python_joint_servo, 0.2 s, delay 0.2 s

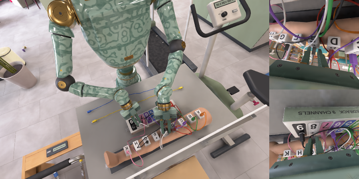R joints 36 31 -78 93 14 -60 85, 479 -102 80, 68 18 -71, -26 97 0, 11. L joints 43 9 -63 67 19 -49 59, 598 6 136, 72 -27 -64, 35 94 -1, 23. Torso joints 472. Base. Camera 716 -163 825, -52 15 -84, 40 91 -9
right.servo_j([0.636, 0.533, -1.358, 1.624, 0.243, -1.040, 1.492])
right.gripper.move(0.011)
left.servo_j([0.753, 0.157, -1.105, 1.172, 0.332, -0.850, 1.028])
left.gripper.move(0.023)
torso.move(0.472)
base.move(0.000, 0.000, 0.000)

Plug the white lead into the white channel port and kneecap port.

right.servo_j([0.599, 0.586, -1.375, 1.717, 0.210, -1.084, 1.546])
right.gripper.move(0.000)
left.servo_j([0.755, 0.156, -1.105, 1.167, 0.333, -0.846, 1.026])
